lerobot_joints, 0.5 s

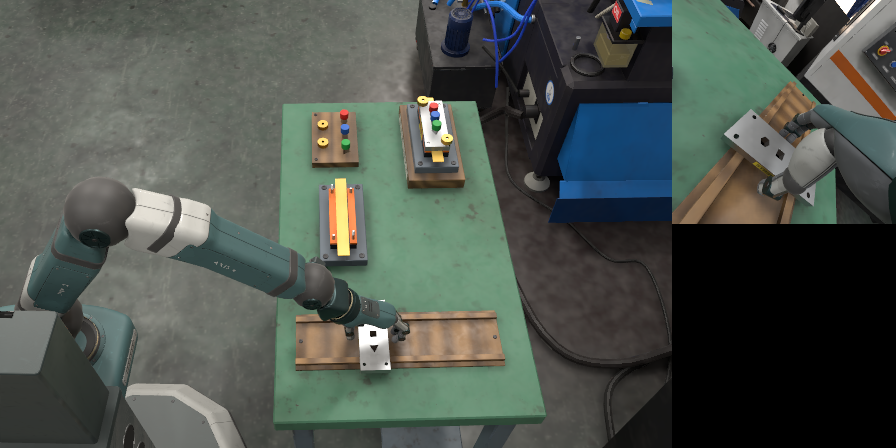R joints 87 24 108 11 0, 102 -575 26, 0 0 -100, 4 -100 0, 70, tips 15 4 125, 23 89 126, 6 89 126. Torso joints 483. Base. Camera -497 -505 1171, 60 0 -80, 2 -100 1
{"j1.pos": 87.3, "j2.pos": 24.0, "j3.pos": 107.5, "j4.pos": 11.4, "j5.pos": 0.2, "grip.pos": 73, "thumb_x.pos": 15.0, "thumb_y.pos": 4.2, "thumb_z.pos": 124.6, "index_x.pos": 23.4, "index_y.pos": 88.7, "index_z.pos": 125.6, "middle_x.pos": 6.4, "middle_y.pos": 89.5, "middle_z.pos": 125.6, "t1.pos": 482.9, "forward.pos": 0.0, "left.pos": 0.0, "turn_left.pos": 0.0}

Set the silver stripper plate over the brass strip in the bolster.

{"j1.pos": 87.3, "j2.pos": 24.0, "j3.pos": 107.5, "j4.pos": 11.4, "j5.pos": 0.2, "grip.pos": 56, "thumb_x.pos": 15.1, "thumb_y.pos": 12.5, "thumb_z.pos": 124.6, "index_x.pos": 23.4, "index_y.pos": 81.8, "index_z.pos": 125.6, "middle_x.pos": 6.3, "middle_y.pos": 79.7, "middle_z.pos": 125.7, "t1.pos": 483.0, "forward.pos": 0.0, "left.pos": 0.0, "turn_left.pos": 0.0}
